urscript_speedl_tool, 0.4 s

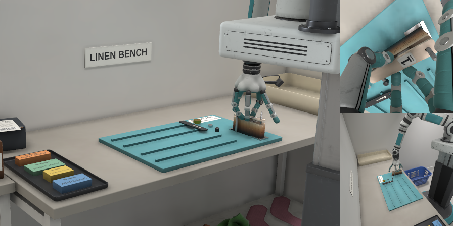R 282 516 1851, 0 100 0, -76 0 -65, 22, tips 0 -20 146, 98 -32 142, 11 15 146, -11 15 146, -89 -29 145. Camera 596, 1 27 96, 100 -3 0

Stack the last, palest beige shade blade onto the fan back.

speedl(in_tool([0.000, 0.000, 0.012, 0.00, 0.00, 0.00]), a=5)
rq_move(243)
set_thumb([0.000, 0.000, 0.000])
set_index([0.000, 0.000, 0.000])
set_middle([0.000, 0.000, 0.000])
set_ring([0.000, 0.000, 0.000])
set_little([0.000, 0.000, 0.000])
